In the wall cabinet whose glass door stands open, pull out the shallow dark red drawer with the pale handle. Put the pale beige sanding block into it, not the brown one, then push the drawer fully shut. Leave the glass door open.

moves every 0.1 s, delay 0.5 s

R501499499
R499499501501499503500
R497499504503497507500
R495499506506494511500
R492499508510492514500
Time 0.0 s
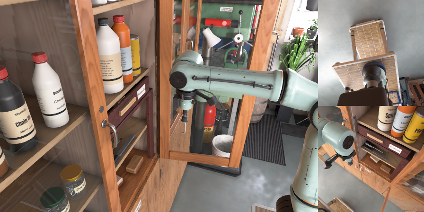C531 R522614411500600500535500593040e602572363

R490499510513491516500
R489499510515490517500
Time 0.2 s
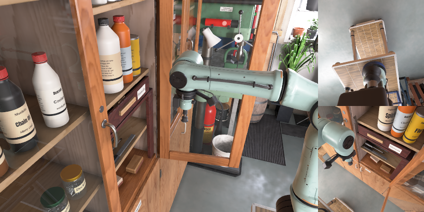C531 R521614411499600500535500594040e602572363

R489499510516490517500
R489499511517489516500
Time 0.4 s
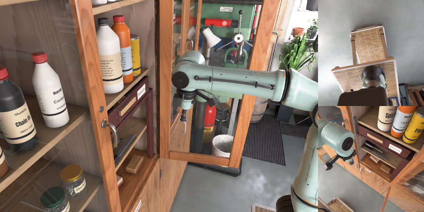C531 R520614413493600503532499595040e603572362

R488499512518489515500
R488498513518489515500
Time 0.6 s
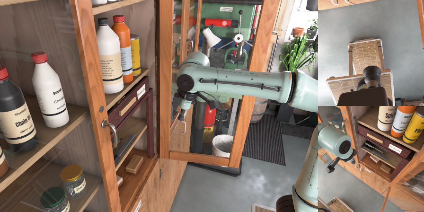C531 R518614415481598511526495596040e607572361

R487499514518489515500
R486499515518489514500
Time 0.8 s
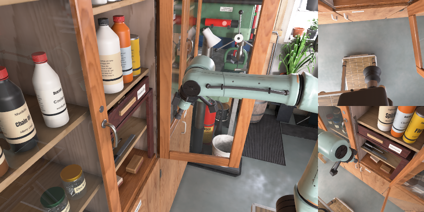C531 R515614417468593519520487597040e611572359

R485499516519488514500
R484500518519488514500
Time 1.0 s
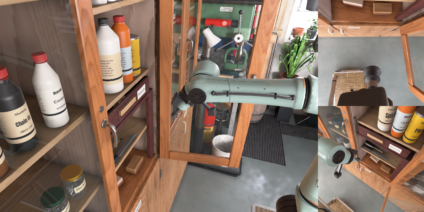C531 R513614420455585528514476596040e615572358

R485500519518490512500
R485499519517491510500
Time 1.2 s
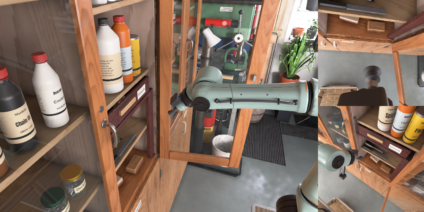C531 R509614423444575534509464593040e617572357

R485499520517491510500
R482500522519491510500
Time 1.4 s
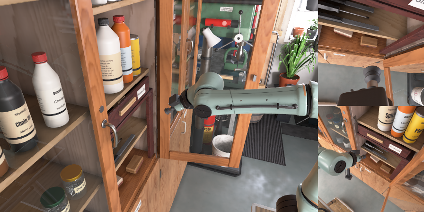C531 R506614427433564538505453588040e618572357

R480501524520491510500
R481500526520492509500
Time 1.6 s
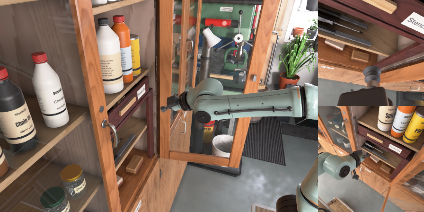C531 R502614431424551540503441581040e617572357

R482500524518493508500
R486500519514495506500
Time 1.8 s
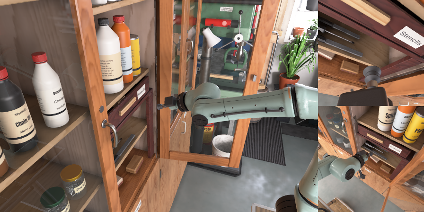C531 R498614436418540541503431573040e613572360

R490500513510497504500
R496499506505499502500
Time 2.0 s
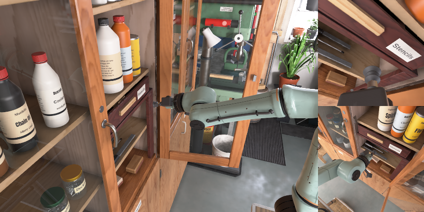C531 R494615441412528540503421562040e609572363

R500498501502500501500
hold
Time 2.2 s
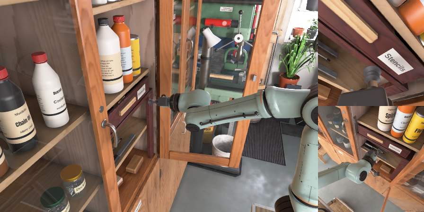C531 R489615446409516537505413550040e600572365

R501499499
hold
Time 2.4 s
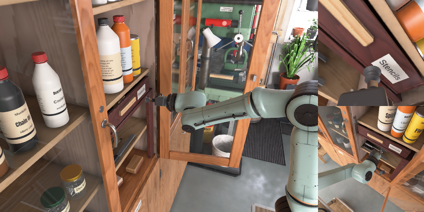C531 R486615450407509535507409542040e593574368

hold
R502498498
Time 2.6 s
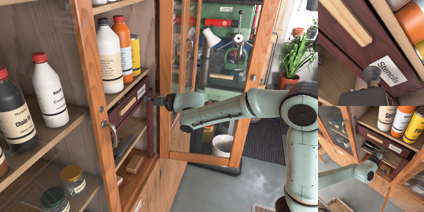C531 R485615451407507535507408539040e590574369

hold
hold
R500498500500500500460
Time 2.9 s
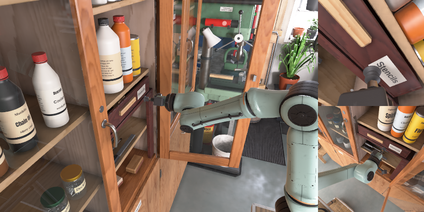C531 R485615451407507535508408539040e590574369

R493498502
R486499505
R483500506
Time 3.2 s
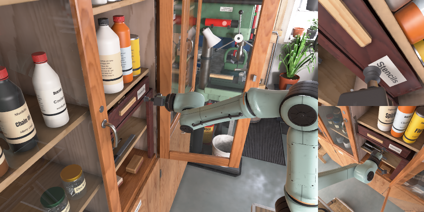C531 R485615451407507535508408539040e590574369

R484498505
R487498504
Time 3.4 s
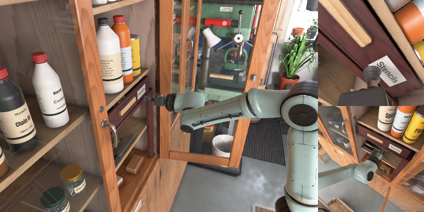C531 R486615451407507535508408539040e591574369

R492499503
R497499501
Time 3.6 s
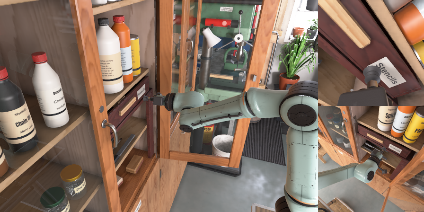C531 R484615452407507535508408539040e589574369

R499498500
hold
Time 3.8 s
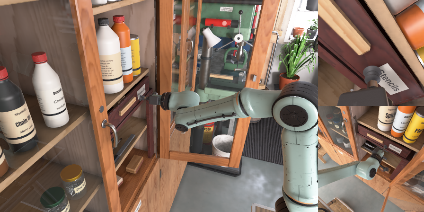C531 R480615453407507535508408539000e585576371

hold
R507498497
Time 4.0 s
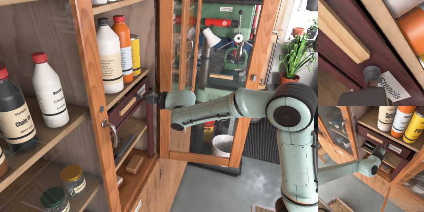C531 R477615455407507535508408539000e582576372

R516498493
R527498489
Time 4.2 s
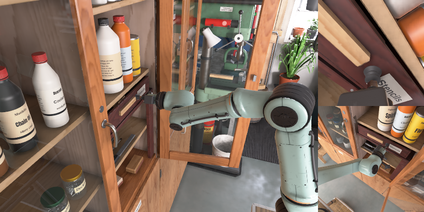C531 R476615455407507535508408539000e581577372

R534498486
R540498484
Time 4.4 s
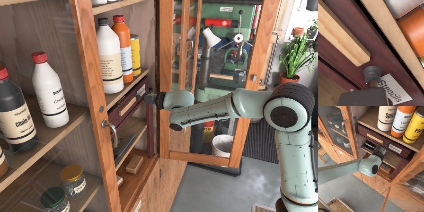C531 R476615455407507535508408539000e581577372

R544498483
R546498482
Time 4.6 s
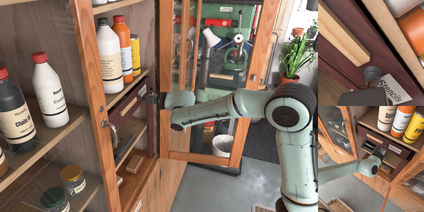C531 R478615454407507535508408539000e582576372

R545498483
R540498485
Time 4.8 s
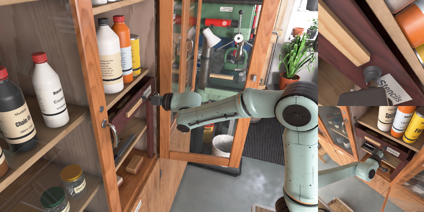C531 R485615452407507535508408538000e587575370

R534498487
R527498490
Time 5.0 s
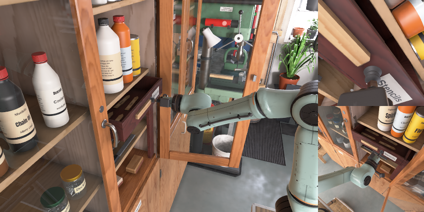C531 R494615448407506535508408538000e596573367

R518498493500500500530
R509498496
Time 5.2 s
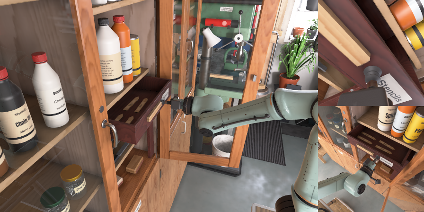C531 R504615444407506535508408538000e606572364

R503498499
hold
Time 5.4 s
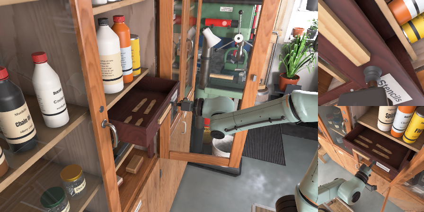C531 R512615441407506535508408538000e615572361

hold
hold
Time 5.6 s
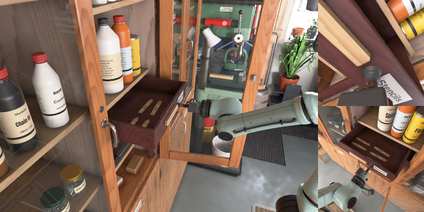C531 R518615439407506535508408538000e622572359

hold
R506508496500503496500
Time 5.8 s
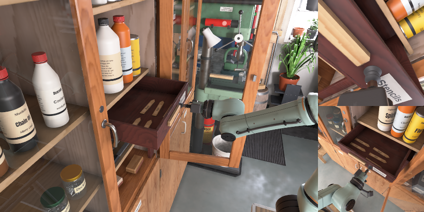C531 R519615439407506535509408538040e624572358

R512518493499507491500
R511527492499508489500
R505534492500508489500
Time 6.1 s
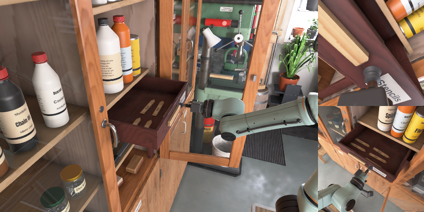C531 R519615439407506535508408538040e625572358

R496539493501506490500
R488543495501505492500
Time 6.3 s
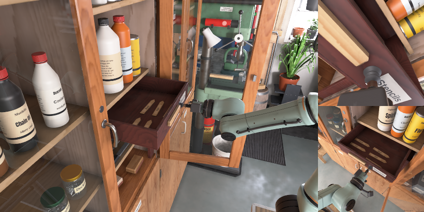C531 R519615439407507536508408538040e625572358

R481544497502503494500
R476542498502501495500
